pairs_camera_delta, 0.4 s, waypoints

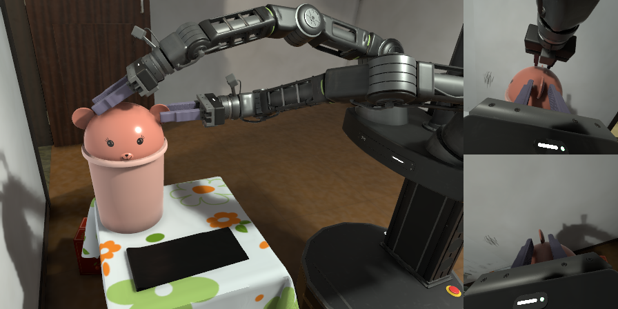R -308 -116 819, -83 56 2, -30 -46 83, 38. L -170 -102 877, -95 13 -27, -30 -46 83, 38. Camera 1225, 6 -88 -47

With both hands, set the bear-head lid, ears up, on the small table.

R: position x=-3 y=+1 z=+0 rotation rx=+0.0 ry=-0.2 rz=+0.3 | L: position x=-5 y=+0 z=-1 rotation rx=+0.0 ry=+0.1 rz=+0.1 grip=-38
